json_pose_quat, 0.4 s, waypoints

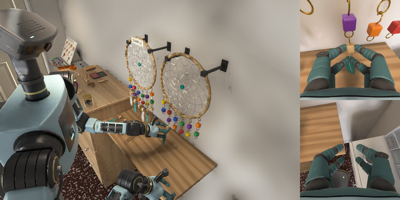R 435 -175 163, 63 12 -77, 19 -98 0, 29, tips 19 -22 131, 19 23 131, -19 22 131, -19 -22 131. L 559 199 140, 89 19 -41, 21 -98 0, 12, tips 19 16 130, 19 -13 130, -19 -8 128, -19 6 128. Base. Camera 269 -566 874, 21 82 -54, 97 -25 -1
{"right": {"position": [0.435, -0.175, 0.163], "rotation": [0.032, -0.935, -0.090, -0.340], "gripper": 0.029, "thumb": [0.019, -0.022, 0.131], "index": [0.019, 0.023, 0.131], "middle": [-0.019, 0.022, 0.131], "ring": [-0.019, -0.022, 0.131]}, "left": {"position": [0.559, 0.199, 0.140], "rotation": [0.058, -0.836, -0.091, -0.539], "gripper": 0.012, "thumb": [0.019, 0.016, 0.130], "index": [0.019, -0.013, 0.130], "middle": [-0.019, -0.008, 0.128], "ring": [-0.019, 0.006, 0.128]}, "base": [0.000, 0.000, 0.000]}

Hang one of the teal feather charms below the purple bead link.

{"right": {"position": [0.436, -0.175, 0.162]}, "left": {"position": [0.558, 0.199, 0.141], "rotation": [0.058, -0.836, -0.091, -0.538], "gripper": 0.019, "thumb": [0.019, 0.020, 0.130], "index": [0.019, -0.018, 0.130], "middle": [-0.019, -0.013, 0.128], "ring": [-0.019, 0.010, 0.128]}}
